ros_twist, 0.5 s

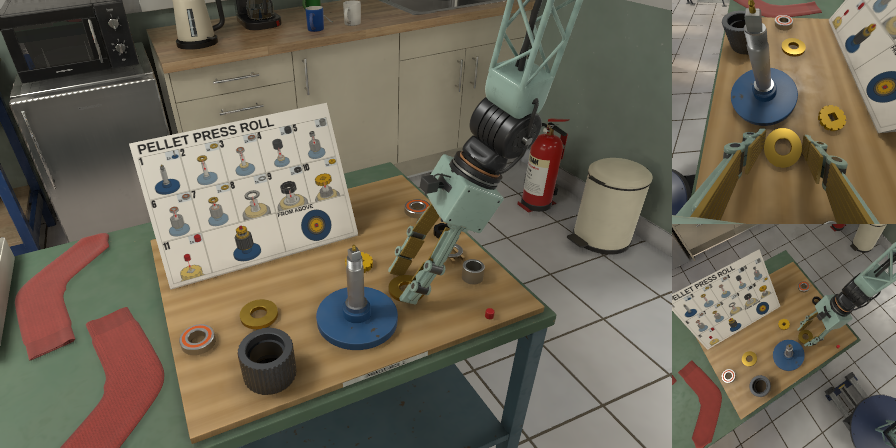R 761 230 47, 10 46 -88, 98 -22 0, 71. Camera 84 617 719, 77 -28 -57, -38 -92 -5

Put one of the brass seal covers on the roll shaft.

twist: {linear: {x: 0.000, y: 0.002, z: 0.124}, angular: {x: 0.00, y: 0.01, z: -0.03}}
gripper: {position: 0.061}
